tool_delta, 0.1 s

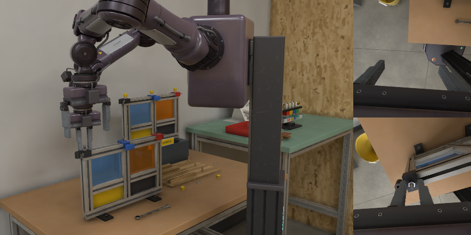R -324 346 1294, 0 100 0, 86 0 51, 23. L -248 228 1029, 0 100 0, 72 0 69, 110. Base. Camera 1344, 0 19 98, 100 1 0

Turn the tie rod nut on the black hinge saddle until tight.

R500499500500500443500 L500500500
